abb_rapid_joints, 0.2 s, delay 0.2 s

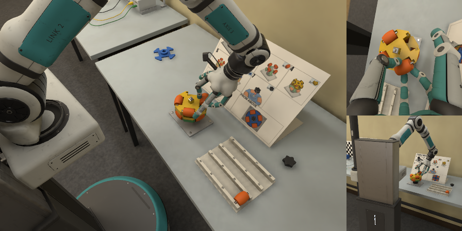R joints 25 45 92 18 67 17, 534 -142 128, -22 41 -89, 56 -69 -46, 30, tips 0 -22 146, 90 -29 145, 13 19 146, -13 19 146, -90 -29 145. Torso joints 732. Base. Camera 91 -487 711, 40 49 -77, 73 -68 -5
MoveAbsJ [24.9,44.9,92.1,17.7,66.7,17.0], vmax, fine, tool0;
g_MoveTo 29.6;
Set_thumb [0.0,-22.5,146.4];
Set_index [89.5,-29.0,144.8];
Set_middle [13.4,18.6,146.5];
Set_ring [-13.5,18.6,146.4];
Set_little [-89.8,-29.0,145.3];
Set_torso [731.6];
Set_base [0.0,0.0,0.0];

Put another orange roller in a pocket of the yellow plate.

MoveAbsJ [25.1,45.5,91.8,18.2,66.7,16.5], vmax, fine, tool0;
g_MoveTo 14.7;
Set_thumb [0.0,-14.7,142.5];
Set_index [90.1,-29.1,144.4];
Set_middle [9.2,12.3,143.0];
Set_ring [-11.1,12.9,144.0];
Set_little [-89.7,-28.8,145.3];
Set_base [0.0,-0.1,0.0];
